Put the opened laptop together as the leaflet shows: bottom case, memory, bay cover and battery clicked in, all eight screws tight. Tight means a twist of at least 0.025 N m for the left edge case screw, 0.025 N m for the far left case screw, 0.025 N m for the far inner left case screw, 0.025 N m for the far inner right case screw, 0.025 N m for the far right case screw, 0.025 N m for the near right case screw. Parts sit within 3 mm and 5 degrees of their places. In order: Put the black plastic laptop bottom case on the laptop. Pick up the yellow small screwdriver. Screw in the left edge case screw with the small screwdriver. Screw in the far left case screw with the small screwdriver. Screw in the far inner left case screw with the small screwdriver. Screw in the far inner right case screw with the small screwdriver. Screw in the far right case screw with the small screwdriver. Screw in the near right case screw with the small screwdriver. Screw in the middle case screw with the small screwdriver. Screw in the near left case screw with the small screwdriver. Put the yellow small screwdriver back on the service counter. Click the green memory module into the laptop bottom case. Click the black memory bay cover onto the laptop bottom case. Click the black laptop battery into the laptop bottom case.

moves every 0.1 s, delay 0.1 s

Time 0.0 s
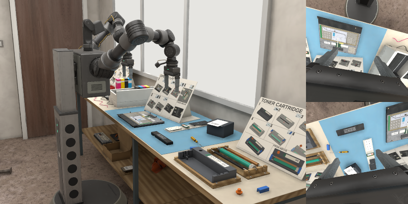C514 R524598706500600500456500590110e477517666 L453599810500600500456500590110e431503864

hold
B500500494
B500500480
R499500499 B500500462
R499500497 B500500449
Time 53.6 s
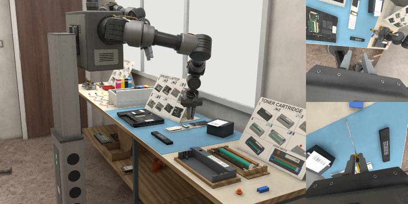C514 R548634686495599516405501467013e551533624 L495559747523587457542451423032e427486811

R470451527515495506500 L524495461482500490500e508524503
R469452527514495506500 L517496471487500492500
R469451526514496506500 L511497480491500495500
R469452526514496507500e502486492 L505498489495500497500
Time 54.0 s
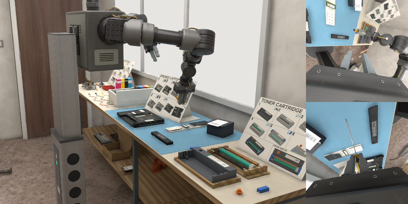C514 R535614697486593535408501462013e553526617 L504558733532573440535432436032e431495812

R470451526515496507500 L502500496
R470451527514495507500
R470452525514495507500
R472454524513496507500
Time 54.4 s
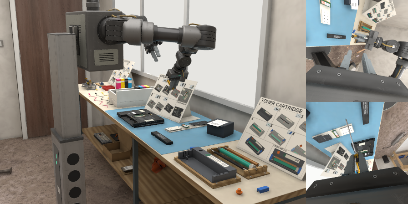C514 R523594708476583551410500456013e554521614 L505557731534571438533429438032e431498812

R474459521512497506500 L501501499
R481469516509497505500e500495503 L504507493
R487479511506498503500 L507515487
R494489505503499502500 L510521482
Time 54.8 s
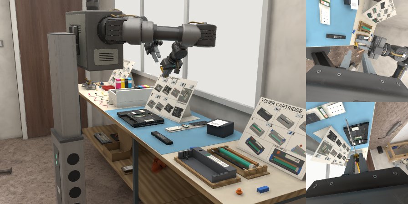C514 R514579715468573561412500453013e554519614 L505559730534571438533429438032e433498812

L511523479
L512523479
R500500500 L511523479
L508518483
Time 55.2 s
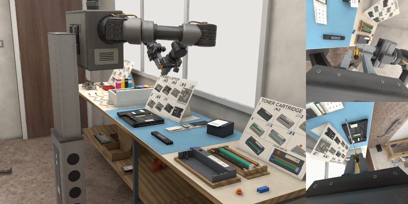C514 R513578716466571562412500452013e554518614 L510569722533571438533429438032e442504808

L505513488500500500468
L503507495
hold
hold
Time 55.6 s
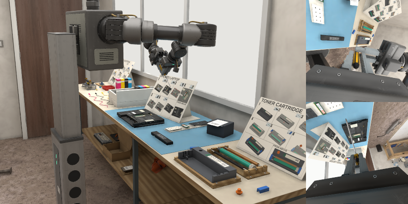C514 R513578716466571562412500452013e554518614 L512573718533571438534429438017e448508805

hold
L499499499
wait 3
R500501500500500500517
hold
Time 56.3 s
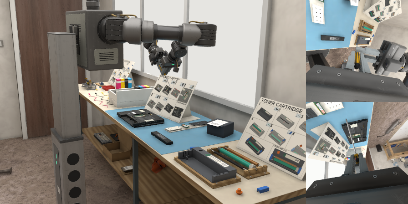C514 R513577716466571562412500452013e554518614 L512574718533571438534430438014e448508805

hold
hold
R502495496
R505487489
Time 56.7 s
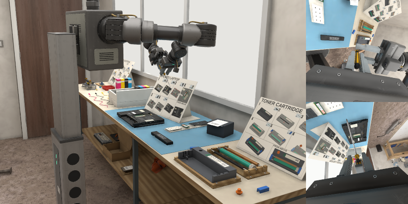C514 R513578716466571562412500452030e554519614 L512573717533571438533429438014e448508805

R510479482
R512474478
R511475478
R508482484
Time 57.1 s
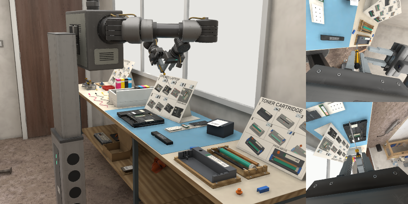C514 R517569709467571562412500452030e554514607 L512573717533571438534429438014e448508805

R504489491
hold
hold
hold
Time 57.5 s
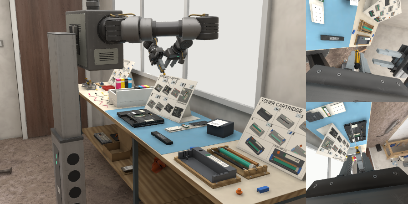C514 R519565705466571562412500452030e553510601 L512573717533571438534429438014e448508805

hold
R500500499
hold
hold
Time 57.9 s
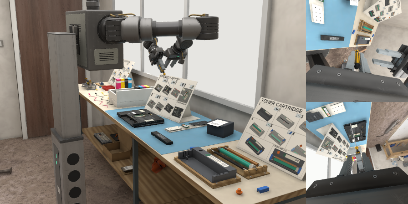C514 R519565705466571562412500452030e553510601 L512573717533571438534429438014e448508805

R500500500
hold
R500500499
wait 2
R509499494497492498500 L501502501501497500500
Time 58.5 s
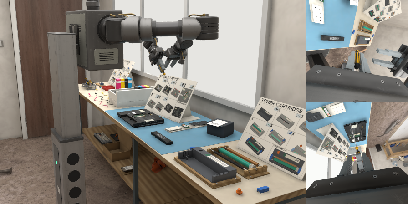C514 R519565705466571562412500452030e553510601 L512573717533571438534429438014e448508805

R519499488493483495500 L502504501502493501500
R529498483490475492500e499469519 L504508502503488502500
R534498479489471490500e496460529 L506511503504483504500
R535497476489468488500 L507516505505477505500e516494488
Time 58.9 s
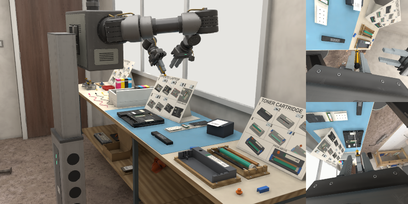C514 R527565700459579545427501431030e553504605 L513576718539573444542432440014e449508805

R534496473490467487500 L508519506506472507500e524490481
R531495469491467485500 L507522506507469508500e532492474
R527495465493468484500 L507522505507467509500e538491466
R521496458495467483500 L507523505506465510500e541490459
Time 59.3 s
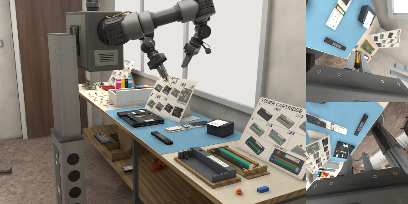C514 R540563689461591515465501407030e550488617 L516584721548582468570442457014e457506798

R515497451497467483500 L507524506505465511500e540490454
R509496446499467483500 L506523505503465512500e536494454
R504495444500467483500 L505523505502465512500e532500455
R501495446501469484500 L504522504501465512500e526504460
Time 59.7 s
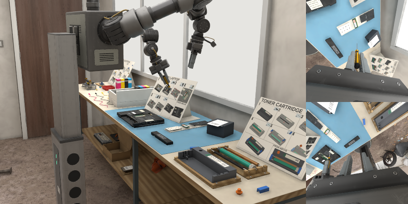C514 R546562669480598499510501401030e546475614 L519593723544590495590456494014e473503781

R499496453503472486500 L503523504499465512500
R499497465503479490500 L503523503497465511500
R500498477502486494500 L504523503496466511500
R501499489501493497500 L504523503494466510500
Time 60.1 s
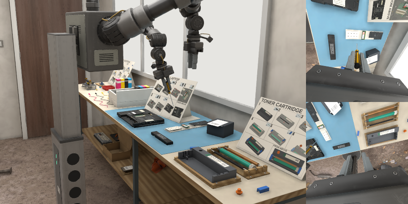C514 R546561652499600499544500410030e542470596 L521603724527596511587471539014e481507768

L504523503493465509500
L503523501492465508500
L503523500492466508500e501523494
L503525500492471506500e501523495
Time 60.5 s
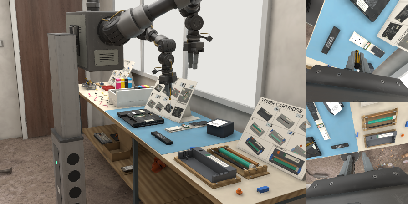C514 R546560650500600500548500412030e541470592 L522612725508599509560487579014e484517763

L503527499493475504500
R499500500 L503528499494480502500
L502528500496486502500
L502525501497492501500
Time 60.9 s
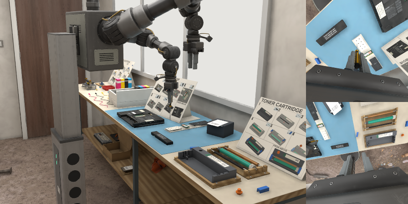C514 R546561650500600500548500412030e541470592 L523623725501600502531498595014e483527761

L501521500
L500514500
L500509499
hold
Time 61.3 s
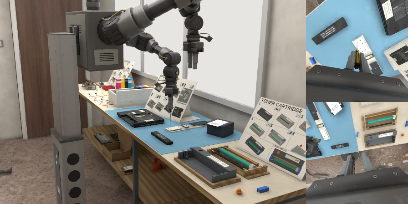C514 R546560650500600500548500412030e541470592 L524631725500600500527500596014e483534760

hold
hold
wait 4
L500502501
L499504501
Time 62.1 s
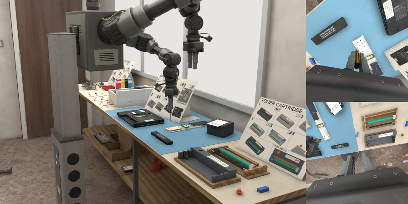C514 R546560650500600500548500412030e541470592 L524632724500600500527500596014e483535759

L499506501
L500506500
L500506500
L499506499
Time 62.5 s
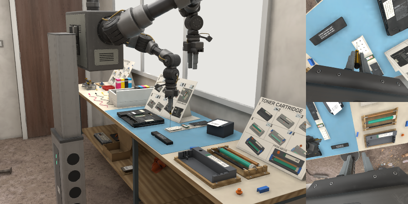C514 R546560650500600500548500412030e541470592 L524634725500600500527500596014e483536759

L499505500
L500504500
hold
hold
